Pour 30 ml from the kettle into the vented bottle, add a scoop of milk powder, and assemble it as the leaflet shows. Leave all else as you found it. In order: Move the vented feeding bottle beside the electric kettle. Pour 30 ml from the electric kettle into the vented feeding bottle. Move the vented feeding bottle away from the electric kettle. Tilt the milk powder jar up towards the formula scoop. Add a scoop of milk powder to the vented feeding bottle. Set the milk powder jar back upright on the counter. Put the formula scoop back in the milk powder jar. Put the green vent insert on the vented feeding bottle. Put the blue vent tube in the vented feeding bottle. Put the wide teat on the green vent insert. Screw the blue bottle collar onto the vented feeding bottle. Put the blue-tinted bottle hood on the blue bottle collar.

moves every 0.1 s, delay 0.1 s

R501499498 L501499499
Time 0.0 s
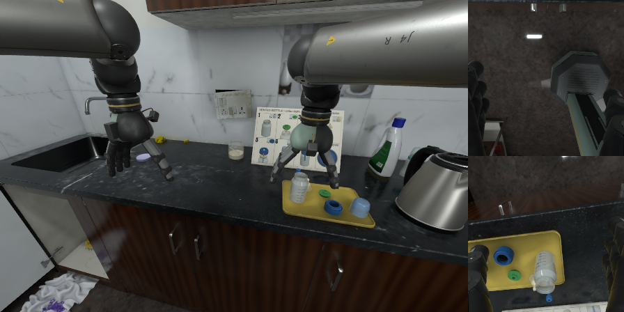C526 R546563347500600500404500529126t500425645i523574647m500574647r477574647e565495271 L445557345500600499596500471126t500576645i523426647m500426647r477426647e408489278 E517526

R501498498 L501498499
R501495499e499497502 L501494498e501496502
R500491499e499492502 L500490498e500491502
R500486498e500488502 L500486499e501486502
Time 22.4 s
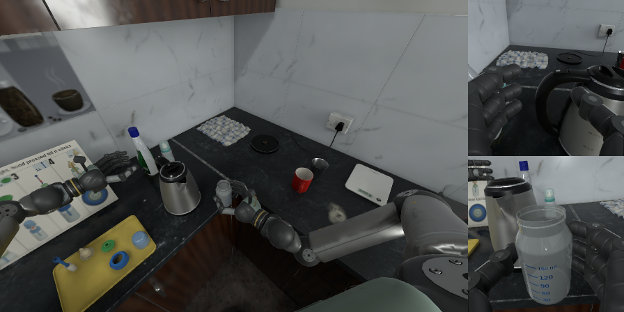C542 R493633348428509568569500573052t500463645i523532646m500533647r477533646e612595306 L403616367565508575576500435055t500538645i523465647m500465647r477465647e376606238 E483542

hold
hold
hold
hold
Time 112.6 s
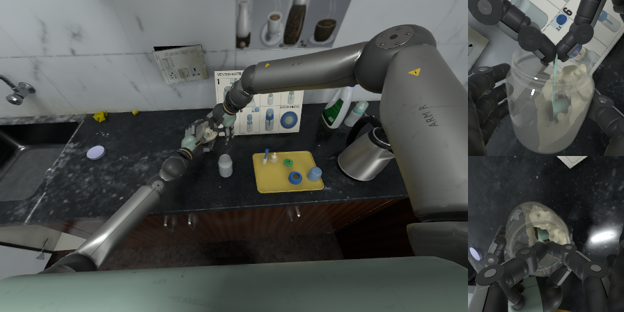C554 R480633384450584522577554467000t500492644i523587641m500506646r477578645e571539324 L469643385536518592561570463077t500551645i523456646m500456646r477456646e405628253 E498554

R505498497507500516500
R505497497507500517500
R505497497507500517500
R505497497506500515500
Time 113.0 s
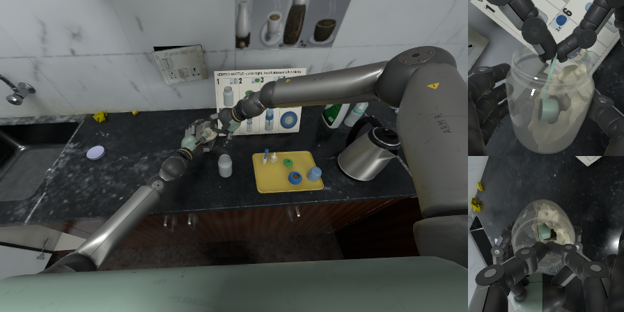C554 R481632384435570529564571473000t500492644i523587641m500506646r477578645e582545323 L469643385536518592561570463077t500551645i523456646m500456646r477456646e404628253 E498554

R507495496505500511500
R509493495504500508500
R510493494503500507500
R510493495502500506500
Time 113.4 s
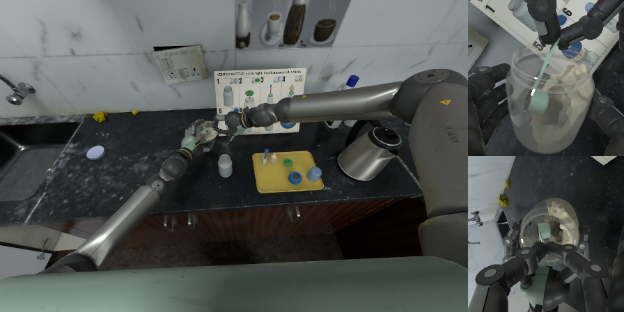C554 R484630383424555534551583479000t500492644i523587641m500506646r477578645e592552319 L469643385536518592561570463077t500551645i523456646m500456646r477456646e404628253 E498554

R509493496501500504500
R507494496501500503500
R504497497501500502500
hold
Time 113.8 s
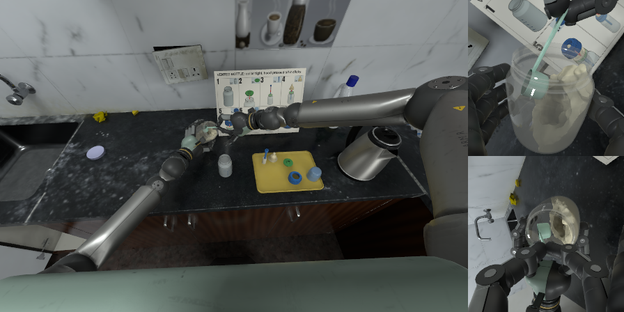C554 R488628381420549535545587481000t500492644i523587641m500506646r477578645e599554317 L469643385536518592561570463077t500551645i523456646m500456646r477456646e404628253 E498554

hold
hold
hold
hold
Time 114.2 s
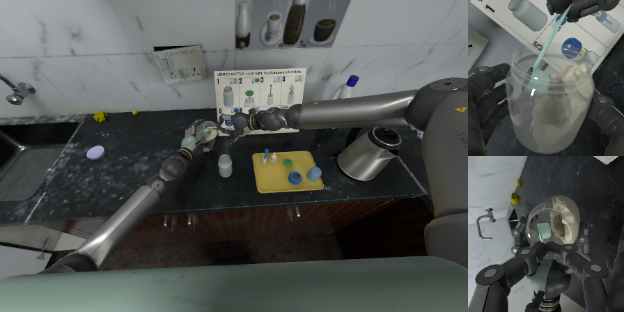C554 R488628381420549535545587481000t500492644i523587641m500506646r477578645e599554317 L469643385536518592561570463077t500551645i523456646m500456646r477456646e404628253 E498554

hold
hold
hold
hold
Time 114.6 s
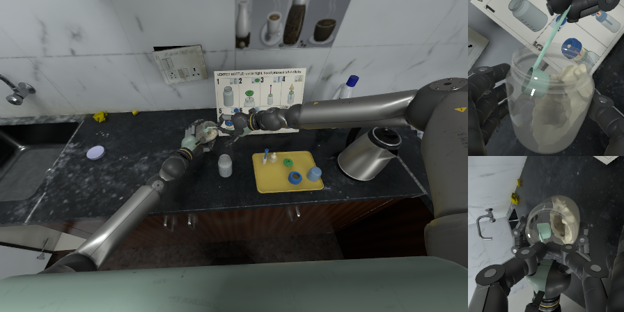C554 R488628381420549535545587481000t500492644i523587641m500506646r477578645e599554317 L469643385536518592561570463077t500551645i523456646m500456646r477456646e404628253 E498554

hold
hold
hold
hold
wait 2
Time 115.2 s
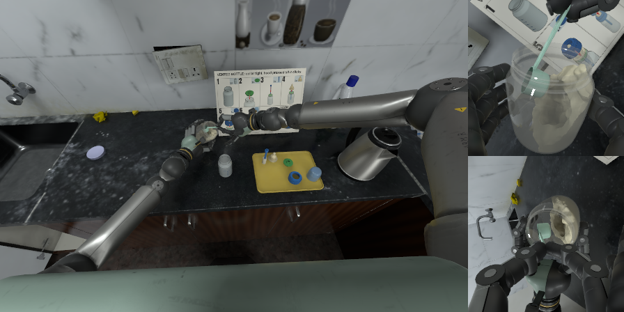C554 R488628381420549535545587481000t500492644i523587641m500506646r477578645e599554317 L469643385536518592561570463077t500551645i523456646m500456646r477456646e404628253 E498554

hold
hold
hold
hold
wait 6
